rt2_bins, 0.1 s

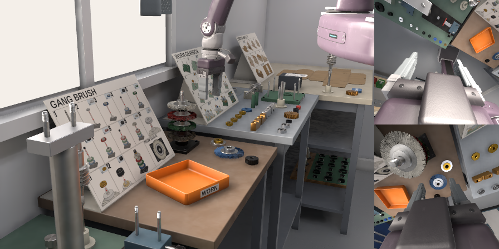R 420 -435 194, 1 -1 -100, -55 -83 0, 62. L 467 318 489, 0 0 -100, 0 -100 0, 94. Base. Camera 357 935 497, 10 -95 -29, -99 -11 1

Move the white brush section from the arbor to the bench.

0 142 131 137 128 129 133 86 128 128 128 128 128 128 0 128 128 128
